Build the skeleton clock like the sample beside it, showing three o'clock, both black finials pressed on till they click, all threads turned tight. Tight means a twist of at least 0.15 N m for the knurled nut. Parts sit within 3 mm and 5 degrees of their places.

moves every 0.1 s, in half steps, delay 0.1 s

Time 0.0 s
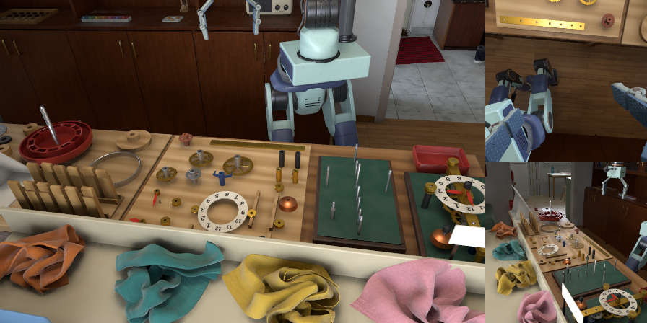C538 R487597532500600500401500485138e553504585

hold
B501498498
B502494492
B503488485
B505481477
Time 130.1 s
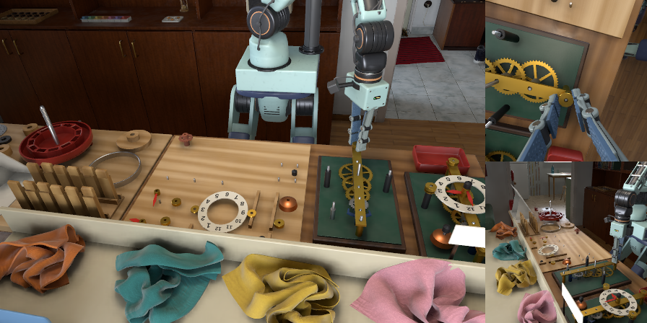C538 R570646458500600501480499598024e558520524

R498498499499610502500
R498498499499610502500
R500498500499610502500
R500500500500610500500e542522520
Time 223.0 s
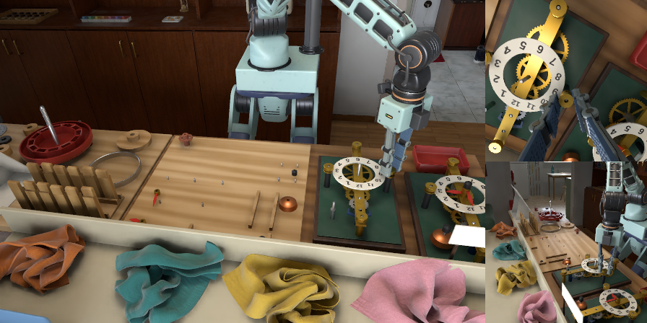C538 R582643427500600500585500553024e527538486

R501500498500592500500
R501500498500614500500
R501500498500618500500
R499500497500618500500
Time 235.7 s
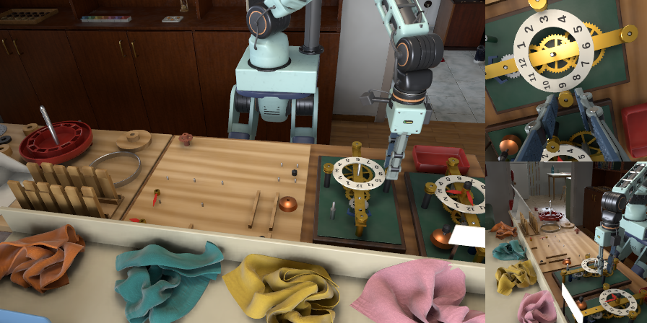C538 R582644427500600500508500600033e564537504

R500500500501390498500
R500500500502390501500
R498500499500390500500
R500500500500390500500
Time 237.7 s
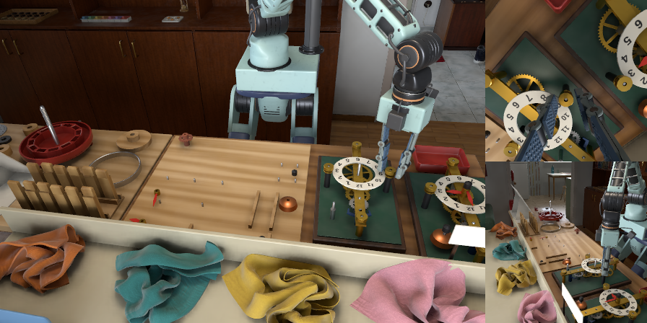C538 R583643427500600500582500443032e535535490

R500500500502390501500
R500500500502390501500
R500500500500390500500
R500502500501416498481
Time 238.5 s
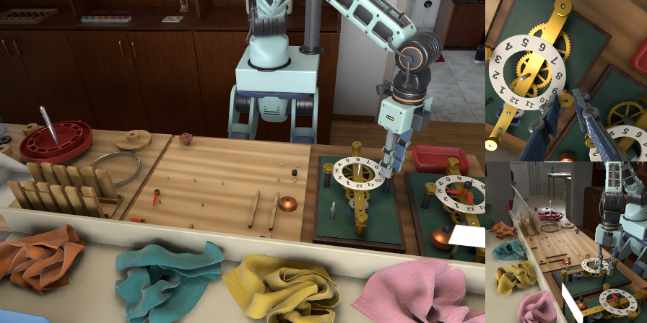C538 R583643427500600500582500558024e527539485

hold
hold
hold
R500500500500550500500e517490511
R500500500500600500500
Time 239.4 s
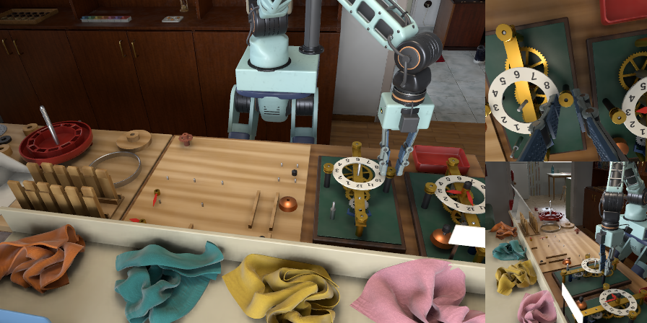C538 R583643427500600501598500480024e532536488

R500500500499618502500
R500500500500616500500
R500500500500616500500
R500500500500616500500
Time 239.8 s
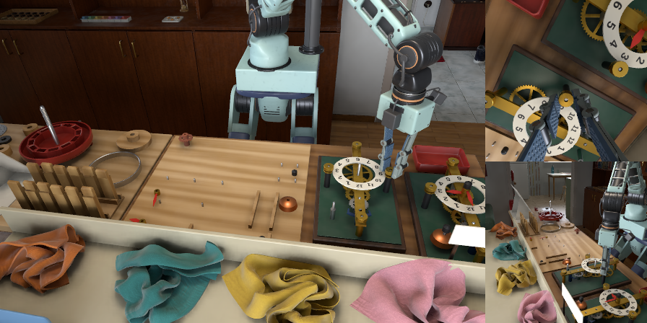C538 R582643427500600500546500411024e538534491

R500500500499616502500
R500500500499618502500
R500500500500616500500
R500500500500616500500e535500516
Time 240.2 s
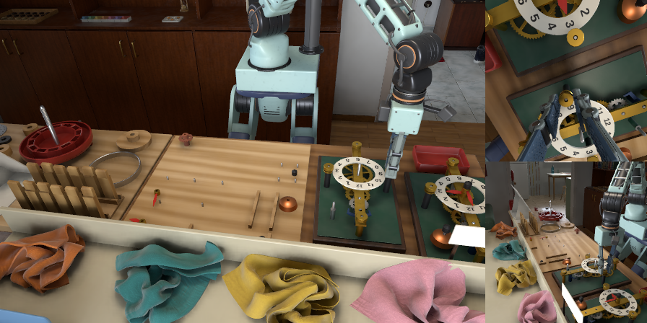C538 R582644427500600500460500408024e544533495

R500500500500618500500
R500500500500616500500
R500500500500616500500
R500500500500616500500
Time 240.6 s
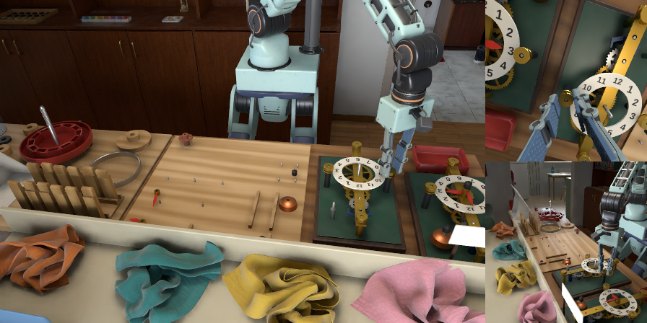C538 R582644427500600500404500474024e551533498

R500500500500618500500
R500500500500618500500
R500500500500616500500
R500500500499616502500
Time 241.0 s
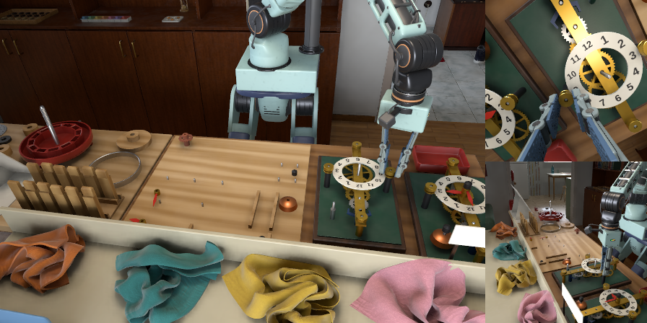C538 R582644427500600500419500558024e557535501

R500500500499616502500
R500500500500618500500e535514516
R500500500500616500500
R500500500500618500500
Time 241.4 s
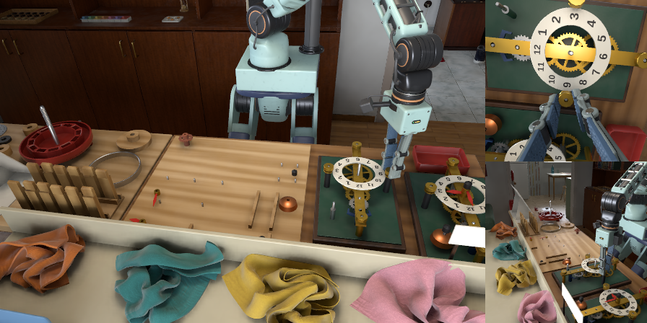C538 R582644426500600500494500600024e564537504

R500500500499616502500
R500500500502616501500
R500500500500618500500
R500500500499608502500
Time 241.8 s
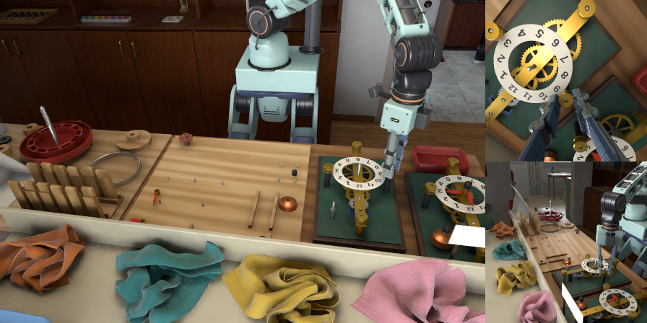C538 R582644426500600500574500567024e570540506

R500500500499568502500
R500500500500524500500
hold
hold
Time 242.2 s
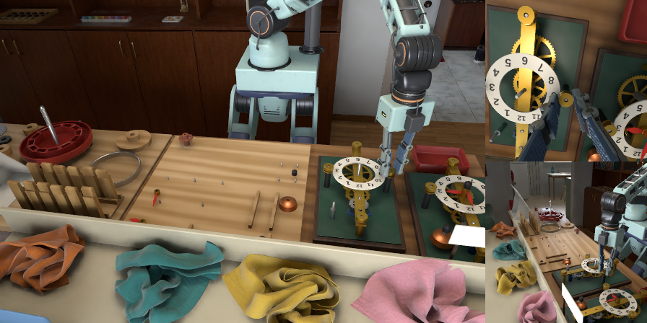C538 R582644426500600500598500521024e573543508

R500500500500500500510
R500500500500500500508
hold
hold
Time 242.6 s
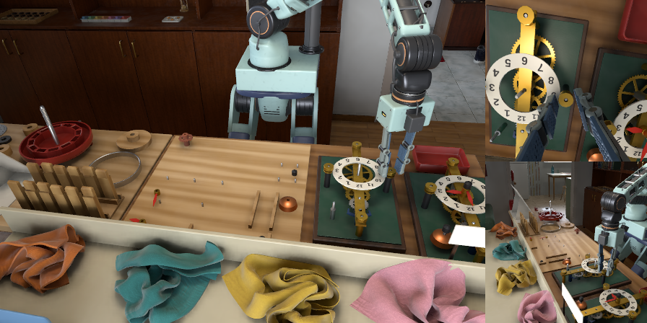C538 R582644426500600500598500521032e573543508

R500500500500472500500
R500500500500426500500
R500500500500394500500e481488492
R500498500500384500500
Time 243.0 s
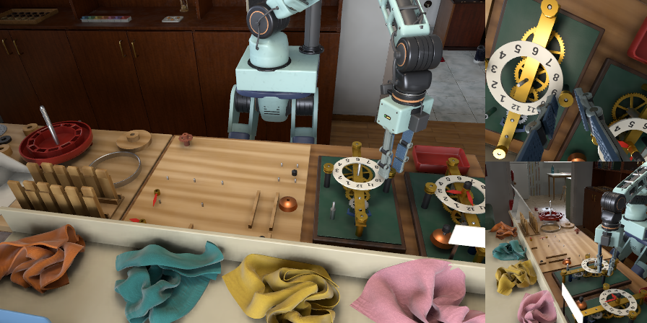C538 R582644426500600500584500555032e571541507

R500500500500384500500
R500498500500384500500
R500500500500384500500
R500500500500384500500
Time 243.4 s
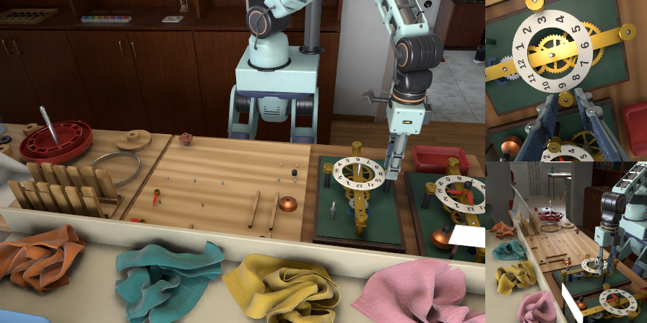C538 R582644426500600500510500599032e566538505

R500500500500384500500
R500500500500384500500
R500500500500384500500
R499500502502384501500
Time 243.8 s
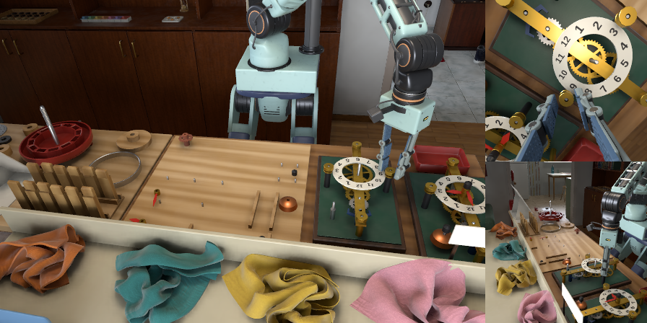C538 R582644426500600500429500571032e559535502

R500500500502384501500
R500500500501384498500
R500500500501384498500e476496489
R500500500500384500500
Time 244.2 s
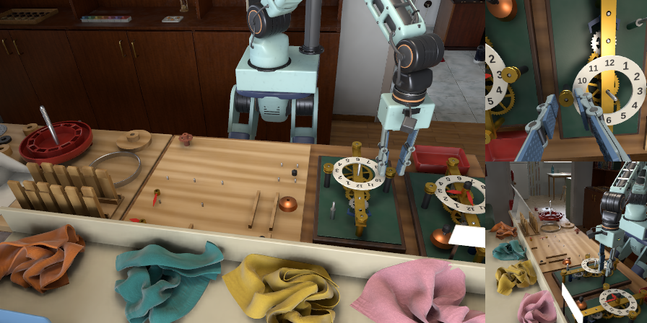C538 R582644427500600500400500501032e552534499

R500500500500382500500
R498500499500384500500
R500500500500384500500
R502500501502384501500
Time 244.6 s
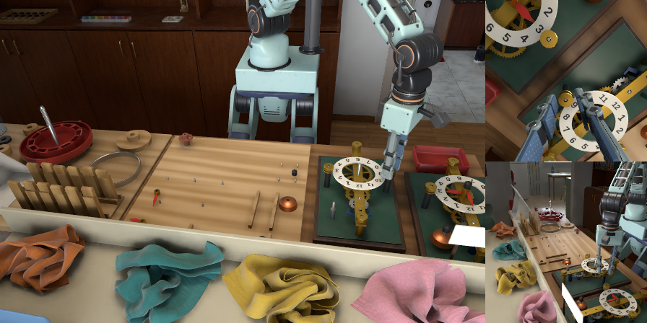C538 R582644426500600500445500416032e547533496

R500500500502384501500
R498500499500384500500
R500500500501384498500
R500500500501384498500
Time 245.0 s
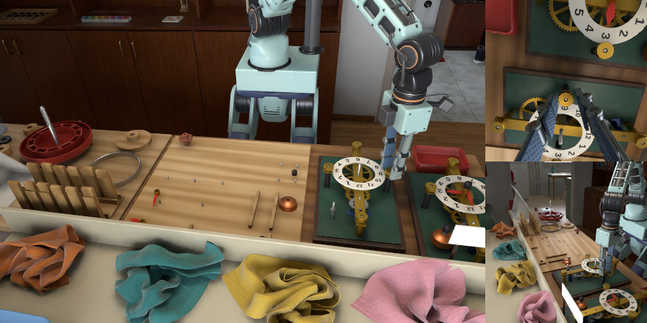C538 R582643427500600500531500405032e541534493

R500500500500384500500
R500500500500384500500
R500500500500384500500
R500500500500384500500e477508487
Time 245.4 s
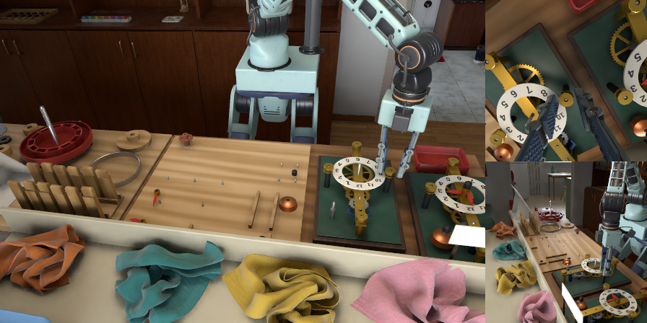C538 R583643427500600500593500464032e534536489

R502500501500384500500
R502500501500384500500
R498502499500410500481
R498500499501458498500
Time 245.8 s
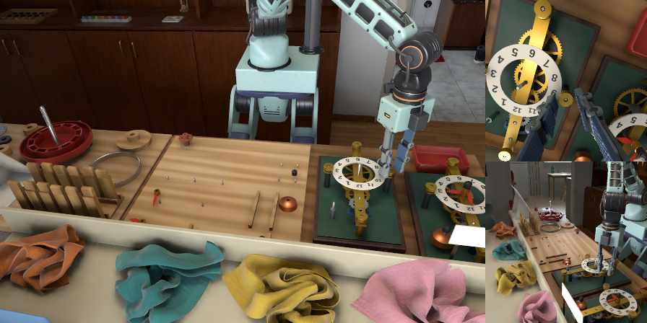C538 R583643427500600500588500547032e529538486

R502500501501490498500
R500500500
hold
hold
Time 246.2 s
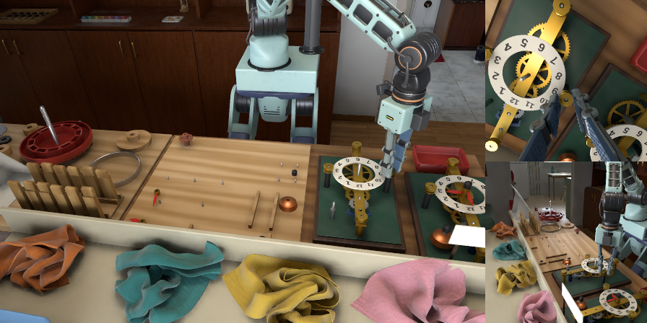C538 R583643427500600500583500556023e527539485

hold
hold
R500500500500546500500
R500500500500594500500
R500500500500610500500
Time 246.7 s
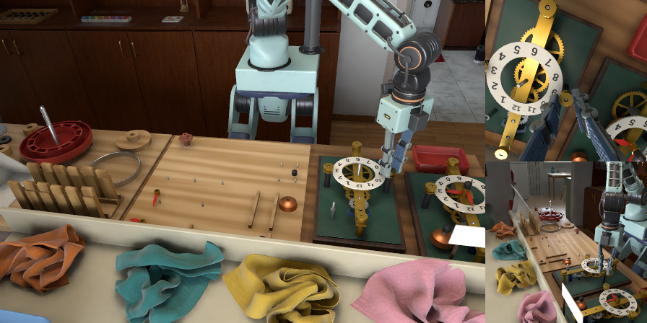C538 R583643427500600500594500534022e528538486

R500500500500610500500
R500500500500612500500
R500500500502612501500
R500500500502612501500
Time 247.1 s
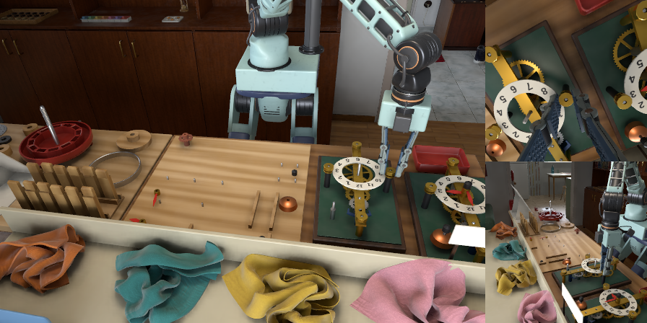C538 R583644427500600500588500453022e533536489

R500500500499612502500
R500500500499612502500e536492519
R500500500499612502500
R500500500500612500500
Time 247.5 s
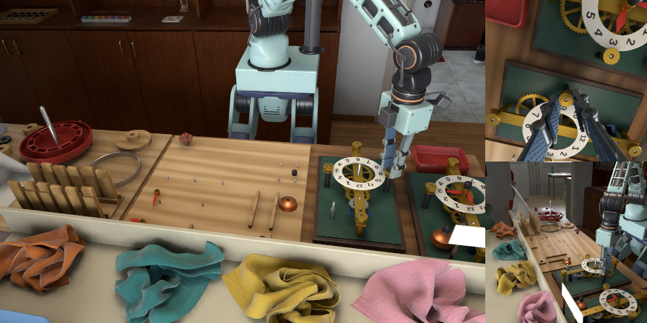C538 R582644427500600500522500403022e539534492

R500500500500610500500
R500500500500610500500
R500500500500612500500
R500500500500610500500
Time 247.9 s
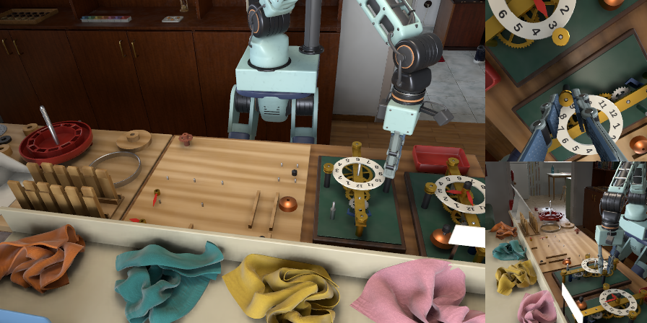C538 R582644427500600500441500419022e545533495

R500500500502610501500
R500500500502612501500
R500500500500612500500
R500500500499612502500
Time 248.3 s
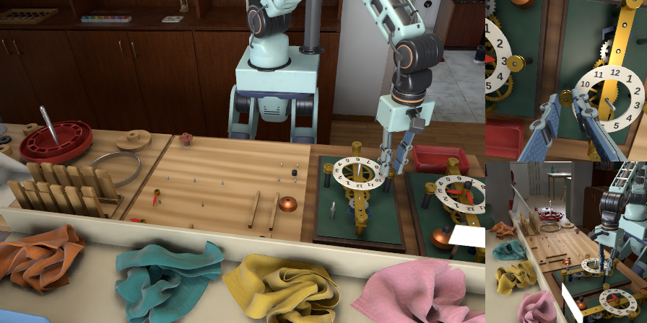C538 R582644427500600501400500490022e551534498

R500500500499612502500e536506519
R500500500499612502500
R500500500499612502500
R500500500499610502500
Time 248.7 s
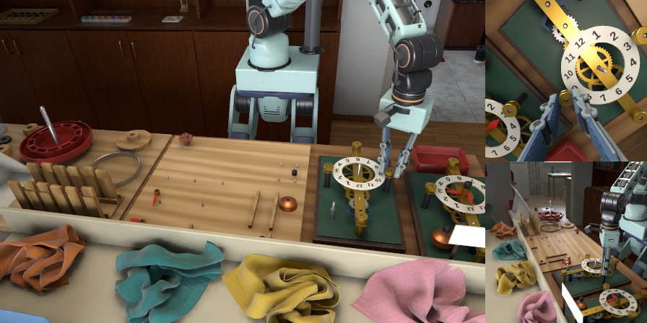C538 R582644427500600500427500568022e558535501

R500500500500610500500
R500500500500612500500
R500500500499612502500
R500500500499612502500
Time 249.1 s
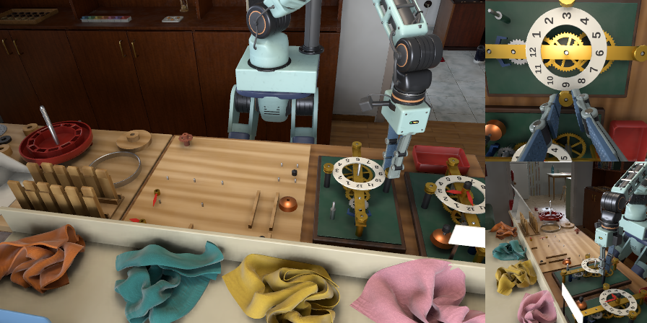C538 R582644426500600500503500600022e563537504

R500500500500612500500
R500500500500614500500e532518514
R500500500500608500500
R500500500500566500500
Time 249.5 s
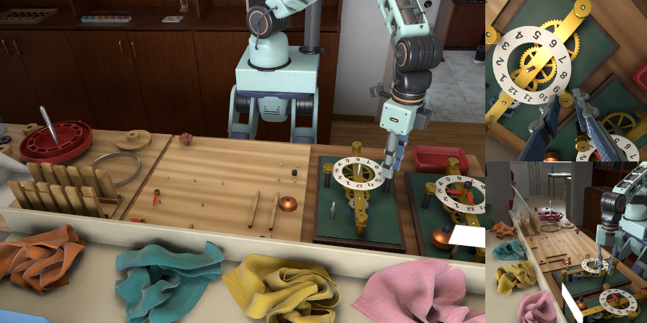C538 R582644426500600500576500565024e569540506

R500500500500524500500
hold
hold
R500500500499530502500
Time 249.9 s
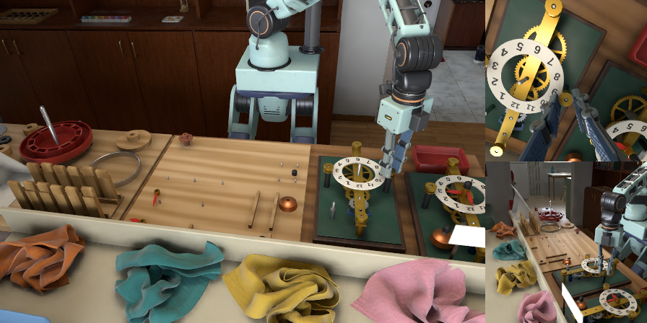C538 R582644426500600500587500549022e571542507

R500500500499554502500
R500500500500542500500
hold
hold
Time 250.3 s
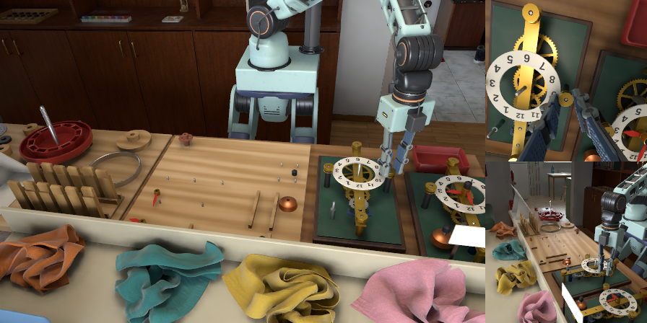C538 R582644426500600500596500526024e573543508

R500500500500502500510
hold
hold
hold
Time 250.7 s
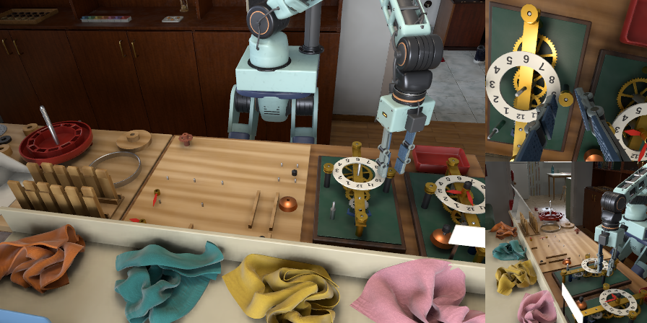C538 R582644426500600500597500525034e573543508

R500496500
R500476500
R493454500
R457452496500492500500
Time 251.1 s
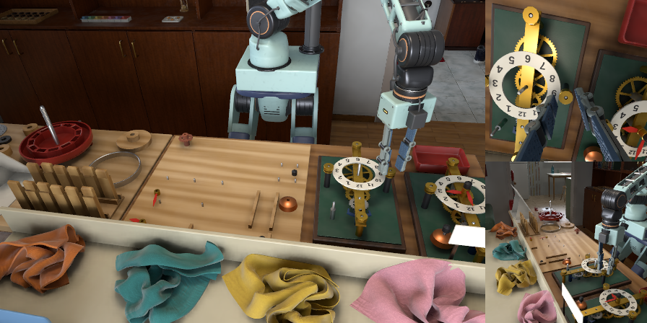C538 R582642426500600500597500525034e573542508

R420464490500486500500
R401480487500482500500
R395492488500480500496
R395498488500482500500e463486480
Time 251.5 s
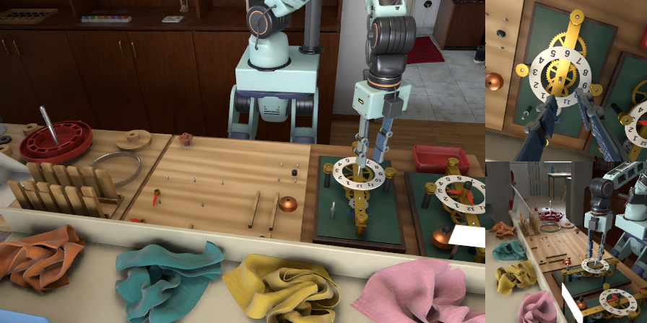C538 R565634424500600500594500535034e566535508

R393500487502482501500
R395504488502480501500
R393506487500482500500
R393506487499482502500
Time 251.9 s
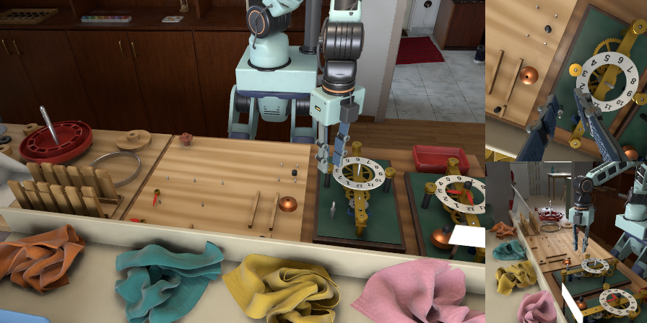C538 R542634422500600501587499548030e556532503

R395506488499482502500
R396508487500482500500
R393510487500480500500
R395512488500480500500
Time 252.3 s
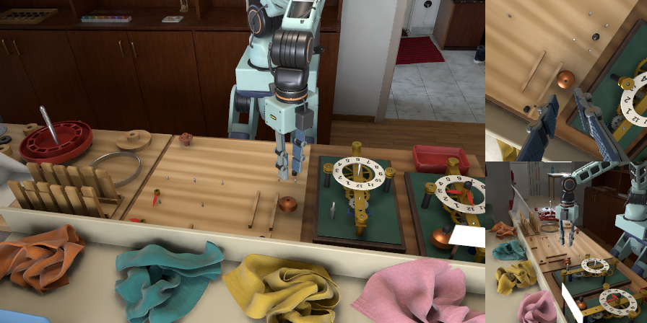C538 R521635419500600500581500559030e545532496

R398510488499482502500
R396510487499482502500
R395514488500482500500
R395516488500482500500
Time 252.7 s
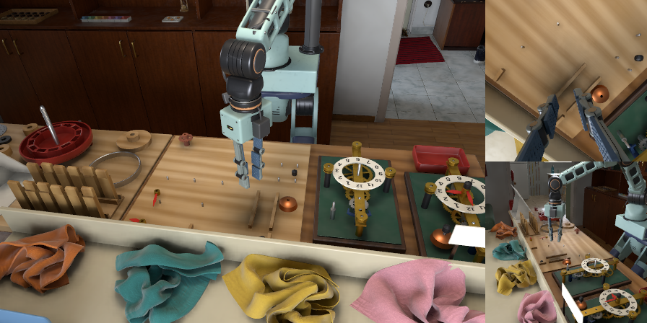C538 R495638416500600500570500571030e533534490

R396514487499482502500e443528470
R398516488499482502500e442532471
R395518488497482501500e436534474
R395520488498480499500e429538477
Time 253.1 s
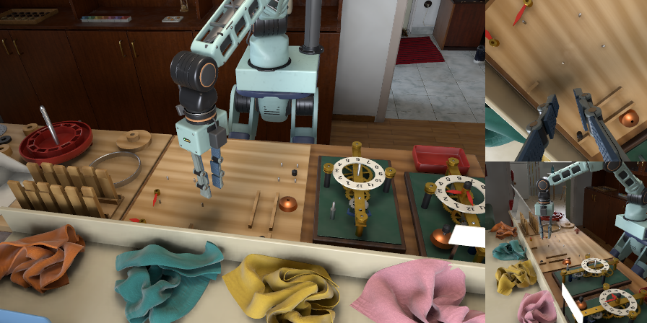C538 R472642413500600500559500580030e519541483

R398520488500480500500
R398524488499482502500
R400526489499484502500
R400530489499482502500
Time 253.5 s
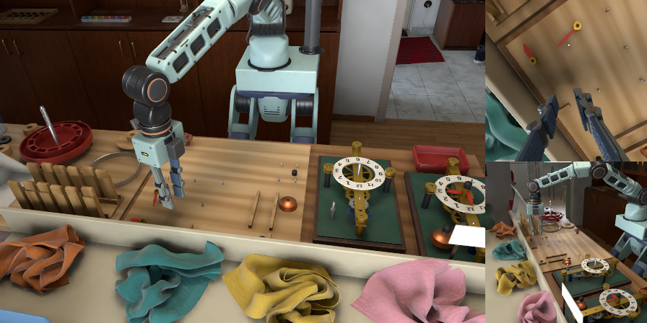C538 R449646411500600500547499588030e503551478

R407536489498482499500
R429538491498488499500
R456534495499494502500
R482520495499496502500
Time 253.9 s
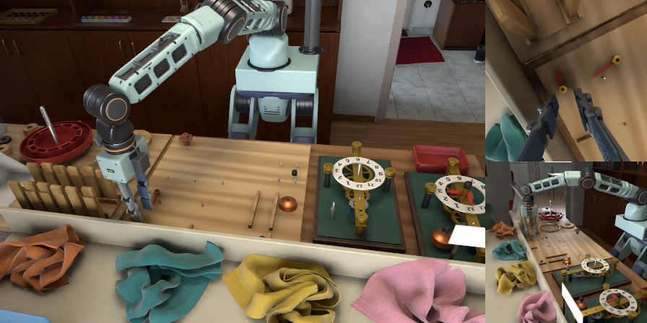C538 R431654409501600501538499593030e485566476

R494508498
hold
hold
hold
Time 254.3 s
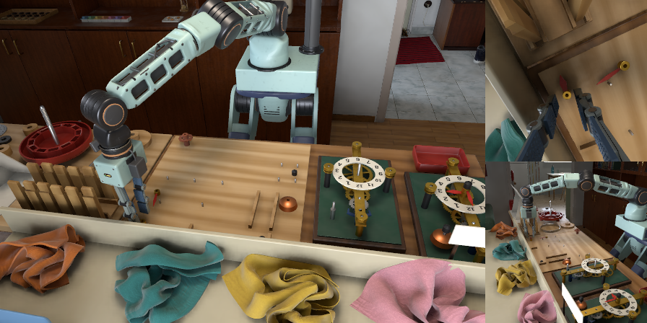C538 R430656409501600500536500593030e483569476

hold
R500512500499494502500
R501526503499488502500
R501528503500490500500
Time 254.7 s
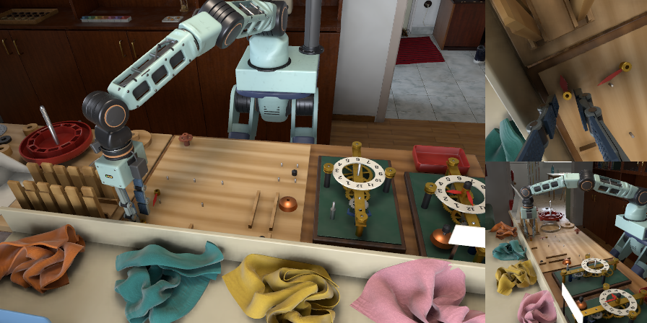C538 R430658409500600500533500594030e483569476

R500520500
R500510500
hold
hold
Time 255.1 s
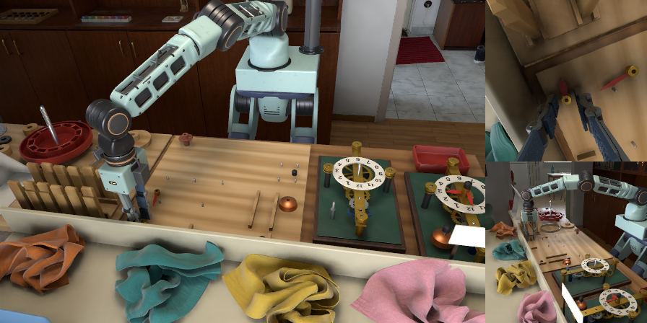C538 R430661409500600500531500595030e483570476

R500500500500500500479
hold
hold
hold
hold
